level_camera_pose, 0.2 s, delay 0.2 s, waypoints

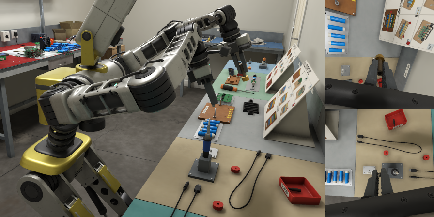R 171 289 881, 43 90 -4, -10 0 -100, 8. L 310 240 1105, 42 91 -8, 85 -42 -33, 11. Base. Camera 517, 2 35 94, 100 -5 0
R543572470543590496490500400008 L577560526542591492585458467011 B500500500

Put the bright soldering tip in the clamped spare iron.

R539574460543590496490501401000 L577560526541591493585459467000
